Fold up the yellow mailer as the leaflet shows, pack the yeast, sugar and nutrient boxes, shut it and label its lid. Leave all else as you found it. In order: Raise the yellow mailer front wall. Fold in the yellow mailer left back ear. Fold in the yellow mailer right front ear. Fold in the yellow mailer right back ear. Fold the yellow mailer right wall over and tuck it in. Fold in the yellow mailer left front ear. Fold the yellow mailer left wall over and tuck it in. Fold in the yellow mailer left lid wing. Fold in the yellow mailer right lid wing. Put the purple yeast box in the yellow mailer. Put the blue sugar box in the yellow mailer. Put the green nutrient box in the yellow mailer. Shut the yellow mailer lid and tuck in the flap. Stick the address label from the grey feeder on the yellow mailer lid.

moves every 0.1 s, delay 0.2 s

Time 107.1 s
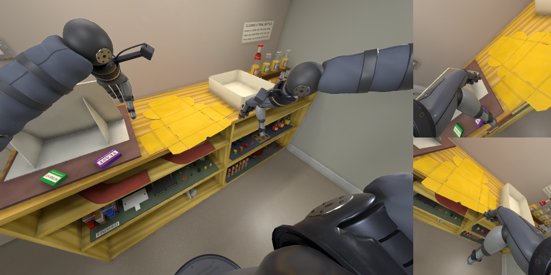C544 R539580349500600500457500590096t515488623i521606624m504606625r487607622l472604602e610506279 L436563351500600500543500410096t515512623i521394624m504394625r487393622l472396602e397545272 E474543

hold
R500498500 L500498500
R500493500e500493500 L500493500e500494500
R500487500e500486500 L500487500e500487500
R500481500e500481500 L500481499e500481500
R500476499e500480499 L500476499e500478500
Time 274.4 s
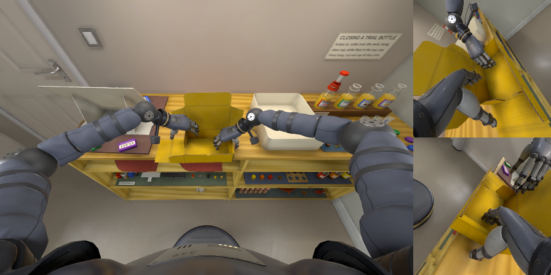C552 R525650350504600501400504500081t514498624i521595625m504595625r487596622l472596607e597570302 L473628352500598522402504480096t515512623i521394624m504394626r488394622l472396603e388581289 E500552

L491505477495472498500t500483502i500517502m500512500r500512500
Rm497516501 L490505469494467497500t500485501i500515501m500511500r500511500
L490503470494466497500t500497500i500504500m500511500r500510500l500508503
L490503471493466497500t500497500i500502500m500505500r500505500l500503501
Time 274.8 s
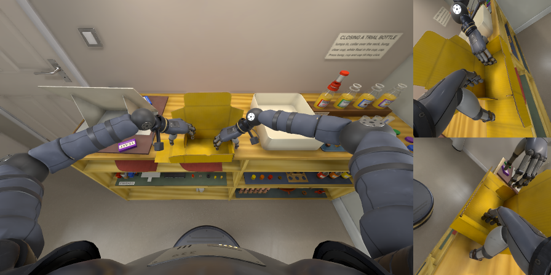C552 R525650350504600501400504500082t514498624i521595625m504595625r487596622l472596607e597570302 L471629345496598517411504456078t515499625i521408626m504403626r488403622l473403606e385582285 E500552

L490504472493466498500m500505500r500504500l500503501
L490504471494466498500t500491500i500504500m500499500r500502500l500501501
L489504471494466498500t500499500i500501500m500502500l500502501
L489504471493466497500t500492500i500504500m500504500
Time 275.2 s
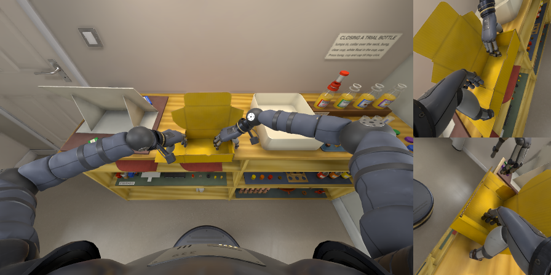C552 R525650350504600501400504500081t514498624i521595625m504595625r487596622l472596607e597570302 L466630329495600505448501415067t515494625i521412626m504411626r488411622l472408608e381588276 E500552

L489506472493467498500t500503500i500499500m500501500
Rm496516500 L491510476496472498500
L493516482499479499500
L495524491502488500500
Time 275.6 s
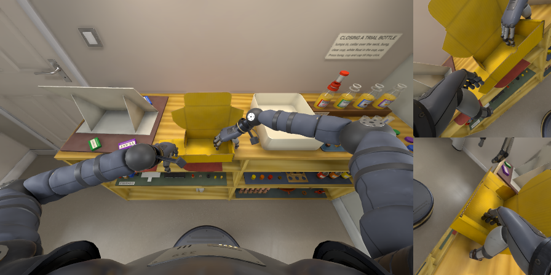C552 R525650350504600501400504500081t514498624i521595625m504595625r487596622l472596607e597570302 L462632316499600496492496400065t515492625i521413626m504412626r488411622l472410609e383594272 E500552

L497527501505497500500e498506488
L495521513503505500500
L493512523499509500500
L493505529497510500500
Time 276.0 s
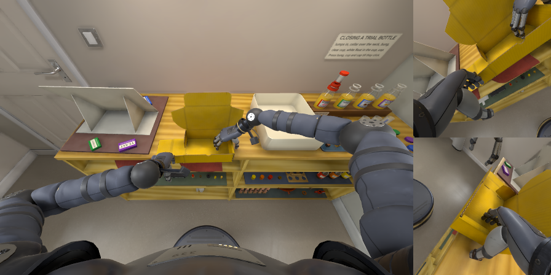C552 R525651350504600501400504500082t514498624i521595625m504595625r487596622l472596607e597570302 L461640314500600501501501400067t515494625i521413626m504412626r488411622l472410609e383598268 E500552

L496502530497510500500i500499500
L504501529498507500500
L514501526
L524501520
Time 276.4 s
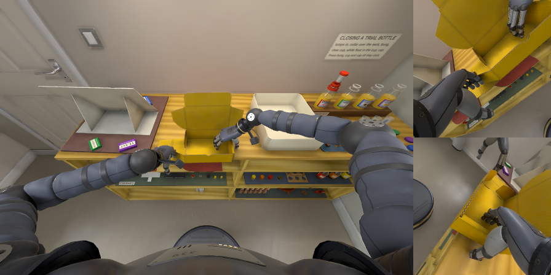C552 R525651350505600501400505500082t514498624i521595625m504595625r487596622l472596607e597570302 L459642324499600498487498401067t515494625i521413626m504412626r488411622l472410609e381594270 E500552

Rm497516500 L529501515e526511522
L531501507500497500500e528512521
L530501500499493500500i500498499
Rm497515501 L528501492496491500500
